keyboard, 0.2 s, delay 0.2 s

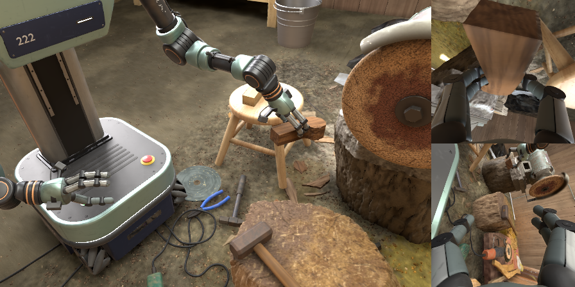R -313 593 539, 97 19 17, 23 -94 -24, 102, tips 0 -60 145, 12 59 147, -12 59 147. L 222 601 783, 52 85 2, -42 24 88, 43, tips 0 32 145, 12 -28 146, -12 -29 147. Camera 950, -3 64 77, 100 5 0

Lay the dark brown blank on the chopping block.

L> d2 f11 s46 i1 e6 l1 x15
